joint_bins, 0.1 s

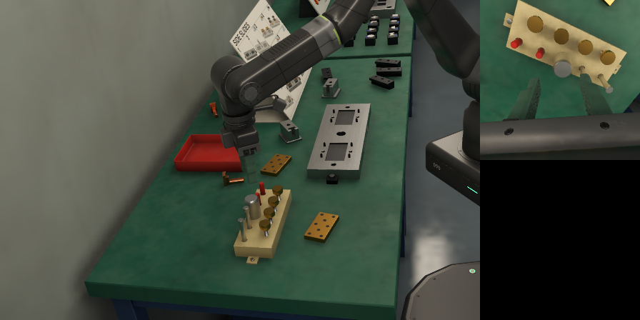R joints 1 47 61 0 72 7, 667 -80 147, 0 0 -100, 15 99 0, 48. Torso joints 472. Base. Camera 1015 976 830, -26 -82 -51, -91 38 -15

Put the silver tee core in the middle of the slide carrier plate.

128 130 128 128 126 128 112 128 128 128 128
